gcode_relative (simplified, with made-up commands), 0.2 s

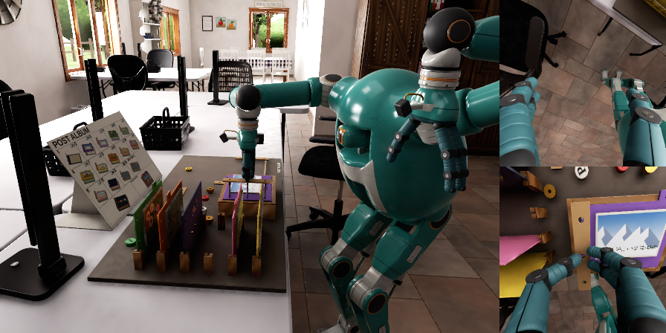R 492 -31 884, 0 0 -100, -41 -91 0, 7, tips 0 -10 144, 12 14 146, -12 14 146. L 319 424 1053, 0 0 -100, 0 -100 0, 126, tips 0 75 145, 12 -74 147, -12 -74 147. Base. Camera 826 863 1275, -33 -87 -35, -94 35 1

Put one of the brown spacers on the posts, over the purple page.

T1 G91 G1 X1.0 Y-0.6 Z-4.3 A-0.5 B0.1 C-0.5 S0.0
